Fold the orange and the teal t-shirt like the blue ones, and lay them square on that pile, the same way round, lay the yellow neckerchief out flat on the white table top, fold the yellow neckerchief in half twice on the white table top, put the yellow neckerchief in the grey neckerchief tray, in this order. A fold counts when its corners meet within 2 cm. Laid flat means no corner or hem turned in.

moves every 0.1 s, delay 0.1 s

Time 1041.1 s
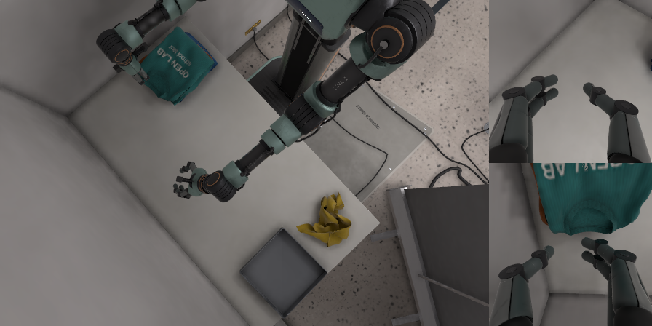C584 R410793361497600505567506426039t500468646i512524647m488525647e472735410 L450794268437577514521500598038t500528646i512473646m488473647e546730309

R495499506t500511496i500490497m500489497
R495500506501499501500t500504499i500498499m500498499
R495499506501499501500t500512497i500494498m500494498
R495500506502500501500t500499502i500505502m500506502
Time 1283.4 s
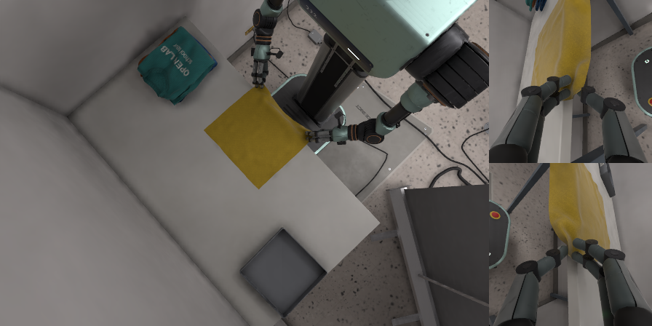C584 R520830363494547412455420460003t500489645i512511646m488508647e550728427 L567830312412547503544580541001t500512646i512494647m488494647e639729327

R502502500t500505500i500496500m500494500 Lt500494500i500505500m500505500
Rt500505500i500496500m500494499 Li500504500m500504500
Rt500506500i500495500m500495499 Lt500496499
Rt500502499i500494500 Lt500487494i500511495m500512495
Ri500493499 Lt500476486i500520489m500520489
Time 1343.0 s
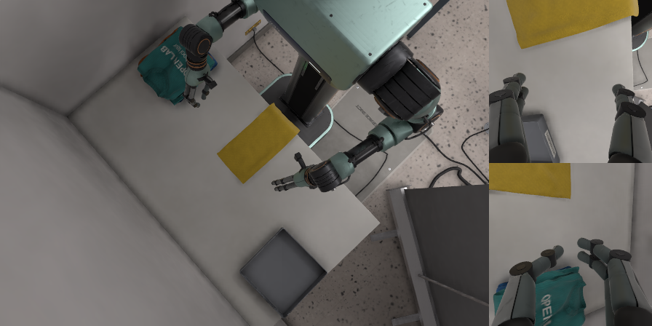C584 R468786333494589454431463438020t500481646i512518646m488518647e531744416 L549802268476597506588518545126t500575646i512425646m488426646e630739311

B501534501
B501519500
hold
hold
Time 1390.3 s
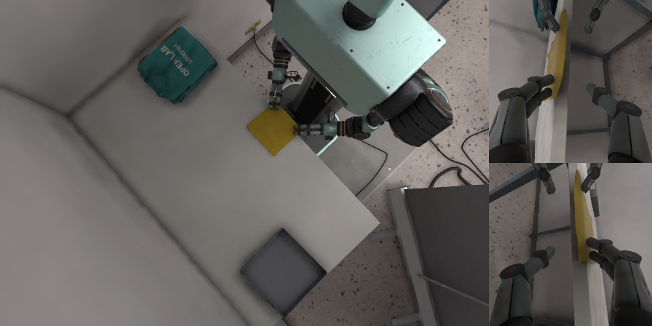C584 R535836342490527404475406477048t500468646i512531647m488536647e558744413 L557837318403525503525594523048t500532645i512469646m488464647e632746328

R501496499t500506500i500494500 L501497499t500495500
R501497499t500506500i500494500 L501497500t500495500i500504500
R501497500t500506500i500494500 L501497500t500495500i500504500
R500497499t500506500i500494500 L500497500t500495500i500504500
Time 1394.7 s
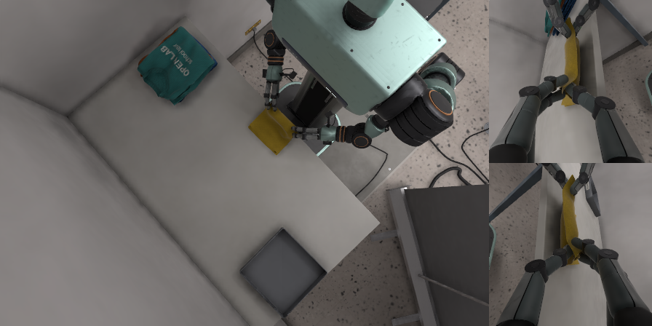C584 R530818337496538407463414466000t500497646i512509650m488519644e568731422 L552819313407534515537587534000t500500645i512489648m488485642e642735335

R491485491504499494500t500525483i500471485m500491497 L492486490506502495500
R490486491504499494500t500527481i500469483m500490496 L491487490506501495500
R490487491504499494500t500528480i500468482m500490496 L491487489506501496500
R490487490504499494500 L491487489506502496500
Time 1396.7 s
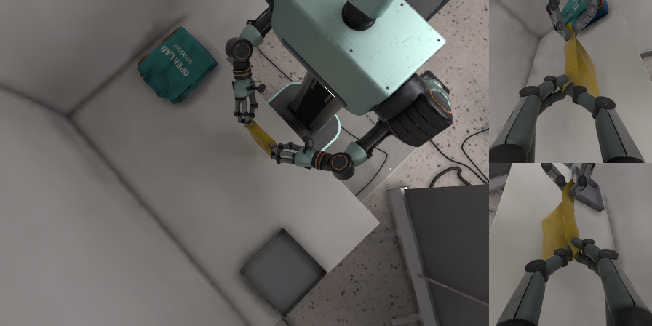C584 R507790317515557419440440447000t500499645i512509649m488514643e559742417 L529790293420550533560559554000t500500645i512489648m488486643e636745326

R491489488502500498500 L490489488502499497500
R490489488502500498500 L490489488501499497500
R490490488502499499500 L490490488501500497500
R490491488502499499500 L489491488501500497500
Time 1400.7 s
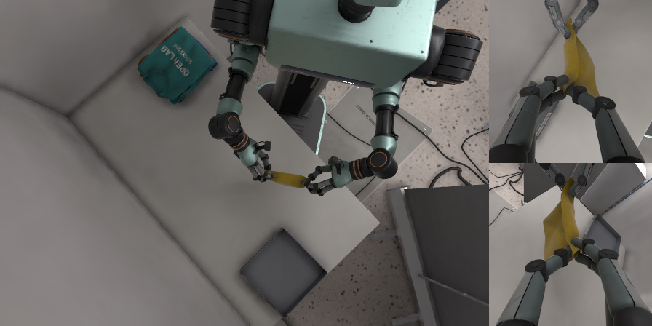C584 R523779271559563450482450416000t500499645i512509649m488513642e508757373 L555779264420558482517550585000t500500645i512489648m488486642e616758349

Rt500526482i500470484m500495498 Lt500487493i500519493m500493502 B501496525
R504501499t500527481i500468483m500493498 Lt500484490i500522491m500497501 B500498512
Lt500483490
Lt500487493i500519493m500498501
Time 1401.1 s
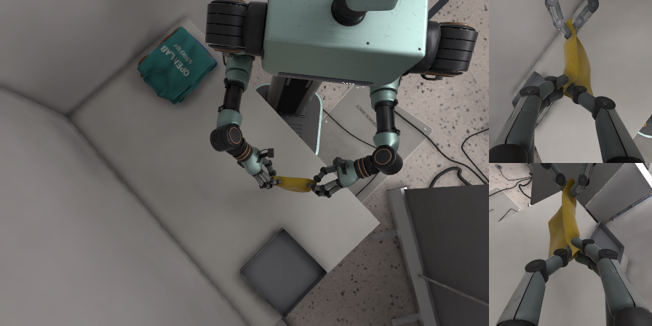C584 R527779267563563455489450414000t500499645i512509649m488514643e504757368 L560780263422558476510550586000t500501645i512489649m488481644e615758353

Lt500485491i500521491m500499500
Lt500482489i500523490m500502500
Lt500479486i500525488m500505498
Lt500476485i500527487m500507498
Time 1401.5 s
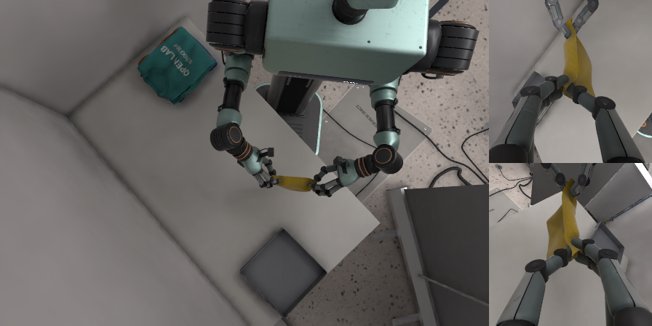C584 R527779267563563455489450414000t500499645i512509649m488513643e503757369 L559779264422558476511550586000t500501645i512489649m488481644e614758353

Lt500474482i500529485m500508497
Lt500473481i500530484m500508497
Li500531484
hold
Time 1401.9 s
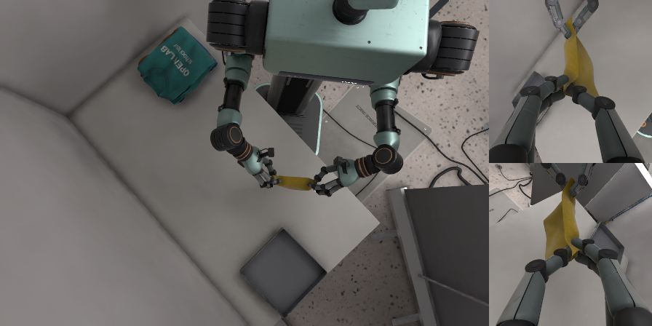C584 R527779267563563455489450414000t500499645i512509649m488513643e503757369 L560779264422558476511550586000t500500645i512489649m488485643e614758353

R502501498
hold
hold
hold
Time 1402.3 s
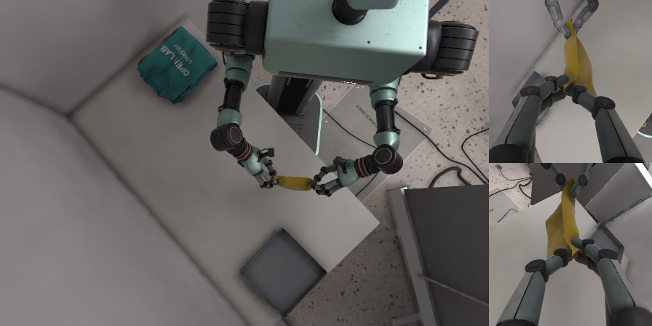C584 R527779267563563455489450414000t500499645i512509649m488513643e503757368 L560780264422558476511550586000t500500645i512489649m488486643e614758353

hold
hold
hold
hold
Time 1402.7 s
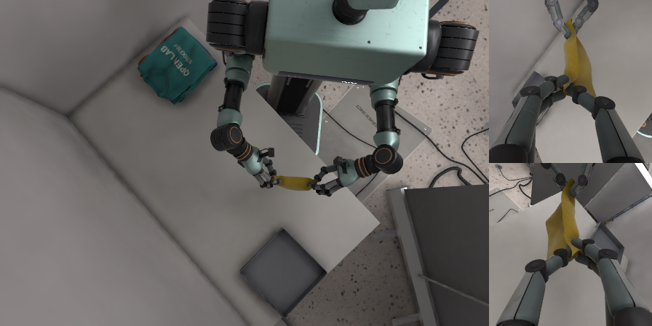C584 R527779267563563455489450414000t500499645i512509649m488513643e503757368 L560779264422558476511550586000t500500645i512489649m488486643e614758353

hold
hold
hold
hold
R501500497 L502500496
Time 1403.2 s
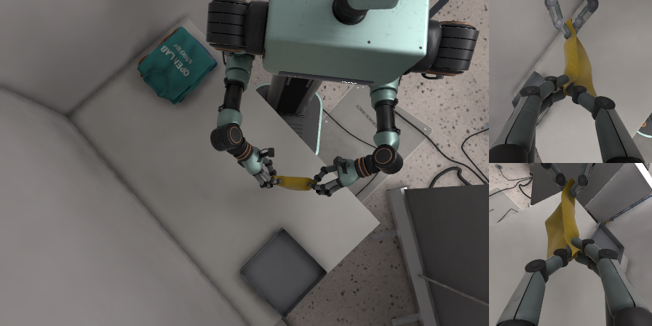C584 R527779267563563455489450414000t500499645i512509649m488513643e503757368 L560779264422558476511550586000t500500645i512489649m488486643e614758353

R501500495501501500500 L501499494
R500498492501502500500 L500497490499501499500
R499496488501502500500 L499495486498501499500
R498493484502503500500t500525483i500470484m500495498 L498493481497502498500
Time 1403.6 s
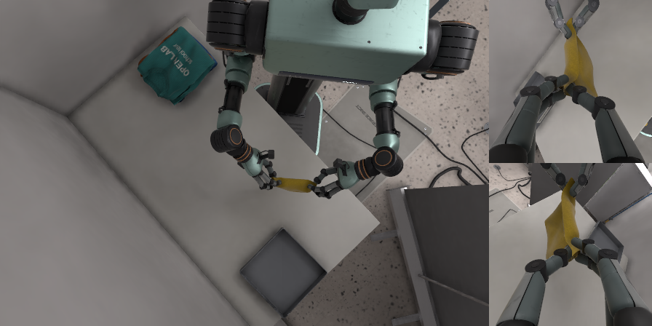C584 R527778265562563454488450414000t500499645i512509649m488513643e504758367 L559778261423558476512551585000t500500645i512489649m488486643e613758351

R498492481502504500500t500520488i500475488m500499500 L498493478496502498500t500478486i500527488m500501500
R498491480502504500500t500515492i500479491m500504501 L497491475496502498500t500483490i500522491m500497501
R498491480502504499500t500514493i500480492m500505502 L497491475496503498500t500487493i500519493m500494502
R498491480502504499500i500480491m500504501 L497491475496503498500
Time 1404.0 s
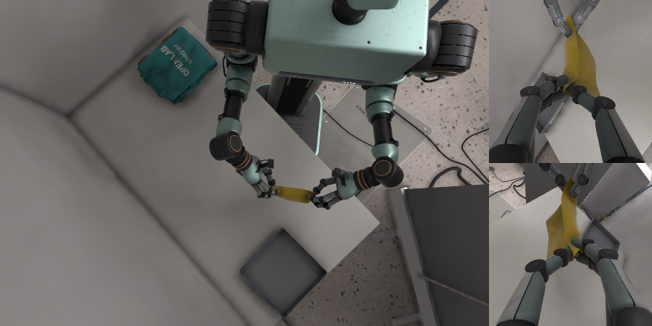C584 R526774258561564453483453413000t500498645i512509650m488516643e504760360 L557775252424559475515555582000t500501645i512489649m488484643e610760343

R497492479503505500500 L497492475496502498500
R497492479503505500500 L497492475496502499500
R498492480502504499500 L497492476496502499500i500519492
R498492480502504499500 L497492476496502498500
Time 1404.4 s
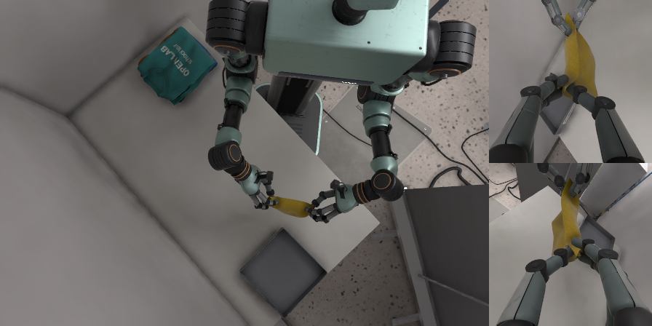C584 R524770250558565452477456413000t500499646i512509650m488519644e504761350 L555771243424560474520559579000t500501646i512489649m488480644e608762332

R498492480502505500500 L496492475496502498500
R498492479502505500500 L496492474496503498500
R498492479502504499500 L497493474496503499500
R498492479502504499500 L497493475496502499500
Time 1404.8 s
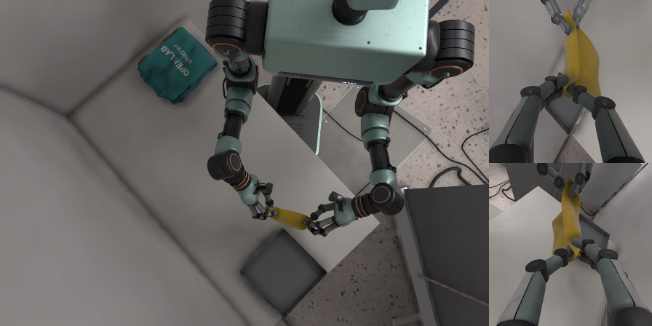C584 R523767242556566450471459413000t500499646i512509650m488519644e504762342 L553767233425560474524562574000t500501646i512489649m488480644e605761321

R497492480502504499500 L496493476496502499500
R498493480502505499500 L496493476495502498500
R497493480502505500500 L496493475495502499500
R498493479503504499500 L496493474496502499500
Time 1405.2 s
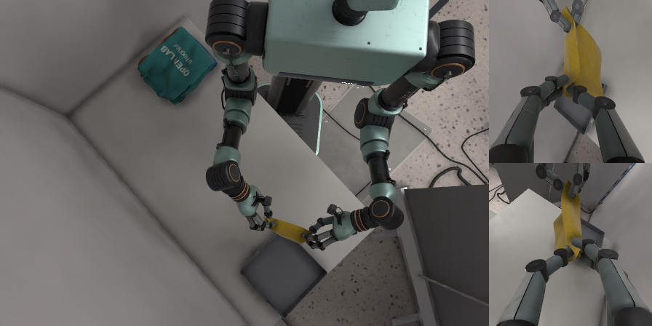C584 R521763234554567449465462414000t500499646i512509650m488519644e503761333 L551763223425560472528566569000t500501646i512489649m488480644e604759312

R498493479503504499500 L497494474496502499500
R498494479502505499500 L496494475495502499500
R498494479502505499500 L496494475495502499500
R498494479502505499500t500515491i500478490m500498499 L496494475496501499500
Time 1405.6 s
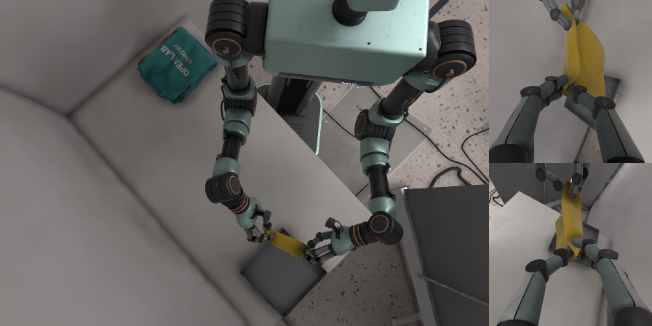C584 R520760226552568448459466415000t500499646i512509650m488519644e502760324 L549760213425559471531570564000t500501646i512489649m488480644e603757302

R498494478502505500500t500514492i500479491m500499500 L496494474496501499500
R498494478502505500500t500515491i500478490 L495495474496501499500
R498494479502505499500t500518489i500476488m500497499 L496495475496501499500
R497494479502505499500t500520487i500474487m500494498 L496495475496501499500
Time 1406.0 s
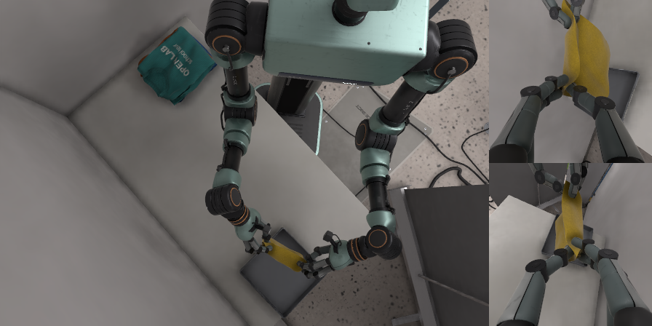C584 R519757218549569447454469417000t500499645i512509650m488518644e502757316 L546758203425559469533573560000t500501646i512489649m488480644e602753294

R497495479502505499500t500519488m500495498 L495495474495501499500
R498494478502505499500t500520488m500496499 L495495474495501499500
R498495479502505499500t500523485i500472485m500494498 L495495475496501499500t500484490i500522490m500502499
R498494478502505499500t500525483i500470484m500492497 L496495474496501500500t500481488i500524489m500504498
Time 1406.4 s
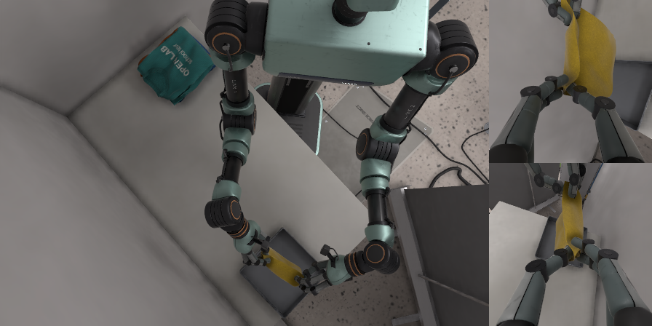C584 R517754209547569445447472420000t500499645i512509650m488516643e502754308 L544755193426558467535576554000t500501646i512489649m488480644e601748286

R498495478502505499500t500527481i500468483m500491497 L496495474496501500500t500486492i500519492m500499500
R498495479502505499500 L496496475496501499500t500484491i500522491m500501500
R497496479502505499500m500492497 L495495475495500499500t500485491i500521491m500499501
R497495478502505499500 L495496474495500500500t500487493i500519492m500498501
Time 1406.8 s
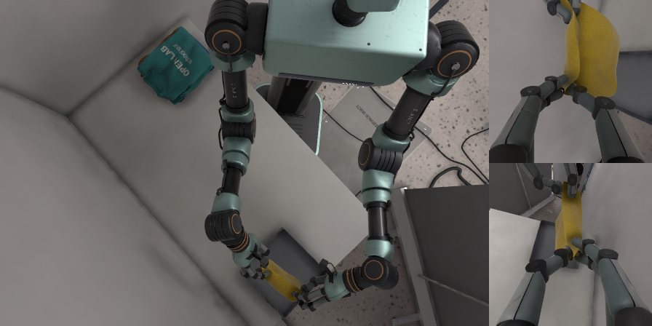C584 R516752201544570444442475423000t500499645i512509650m488514643e501750301 L542752183425557465537579550000t500501645i512489649m488481644e600743278

R497495478502505499500 L495496474496501500500
R498496478502505499500 L495496474496501500500t500485491i500521491m500499500
R498497478502505499500i500468482 L495496474496501500500t500482490i500523490m500503499
R498496478502505499500 L496497474495501500500t500480487i500525488m500506498
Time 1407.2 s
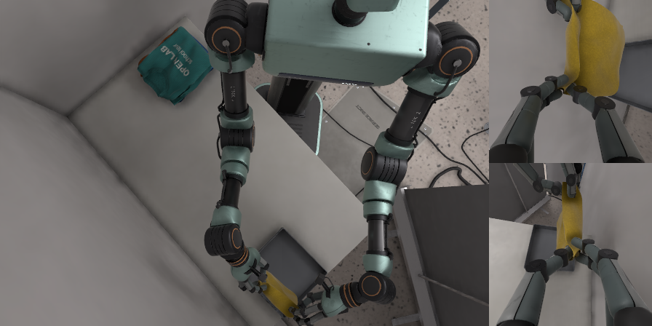C584 R515750192542571443436479426000t500499645i512509650m488514643e500746294 L539750173425554463537582544000t500501645i512489649m488480644e599736271

R498496479502505499500 L496497475495501500500t500483490i500523490m500503499
R499497481502504499500 L496498477496500500500t500485491i500521491m500499500
R499498485501503499500 L497499482497500500500t500483490i500523490m500499500
R499499490501502499500 L498499487t500484490i500522490
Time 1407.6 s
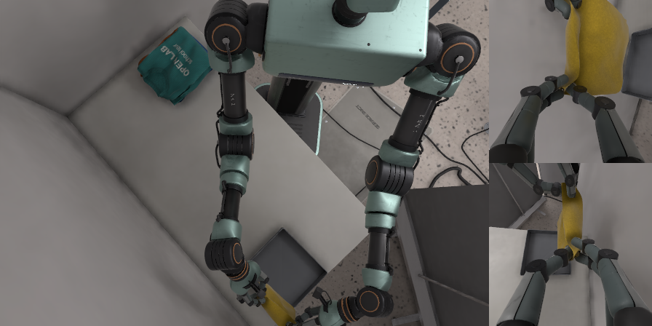C584 R514748184539572443431482430000t500499645i512509650m488514643e500741288 L537748164424552460538584539000t500501645i512489649m488483644e599727264

R499500494501502500500 L500500491t500487493i500519492m500497501
R500501496
L501502497m500498501
hold
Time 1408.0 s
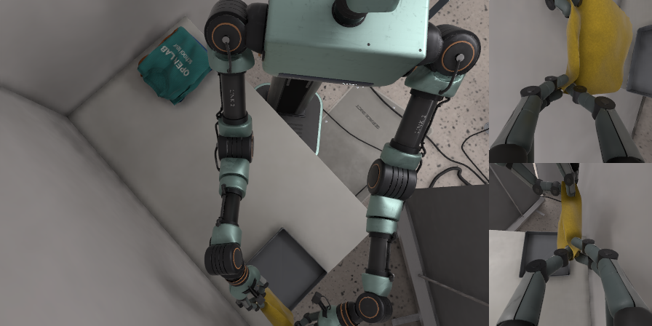C584 R513747182538572443430483431000t500499645i512509650m488514643e499739286 L536748161424552460538585538000t500501645i512489649m488480644e599723261

R501501499t500525483i500470484m500494498
Rt500520488i500474488m500499500
Rt500514492i500479491m500504501
Rt500513493i500480491m500504501
hold
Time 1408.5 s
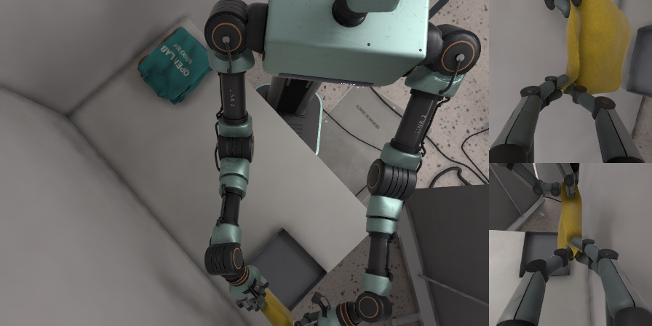C584 R513747182538572443430483431000t500499645i512510650m488515643e499739286 L536748161424552460538585538000t500501645i512489649m488480645e599723261

R501502499
R501505499e494507503 L501506498e496506502
R501512499e494513503 L501512498e496513502
R501519498e494521503 L501520497e496520502
